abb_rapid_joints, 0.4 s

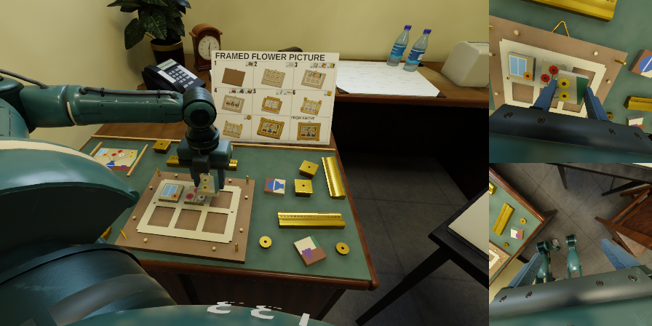R joints 116 50 -93 117 -67 97 -112, 373 -185 1047, 0 0 -100, 0 -100 0, 110. L joints 72 81 -83 120 81 -82 71, 356 358 841, 0 1 -100, 51 -86 0, 51. Torso joints 341. Base. Head 37 43. Camera 95 50 1274, 58 44 -68, 61 -80 0
T_ROB_R: MoveAbsJ [116.0,49.7,-93.2,116.6,-67.4,97.3,-112.1], vmax, fine, tool0;
T_ROB_R: g_MoveTo 110.0;
T_ROB_L: MoveAbsJ [71.6,80.9,-83.5,120.4,81.2,-81.6,70.5], vmax, fine, tool0;
T_ROB_L: g_MoveTo 50.9;
Set_torso [340.8];
Set_base [0.0,0.0,0.0];
Set_head [37.3,43.0];

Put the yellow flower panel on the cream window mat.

T_ROB_L: MoveAbsJ [68.1,74.7,-85.1,117.0,77.1,-77.9,73.3], vmax, fine, tool0;
T_ROB_L: g_MoveTo 41.1;
Set_base [-0.1,0.1,0.0];
Set_head [37.1,43.0];
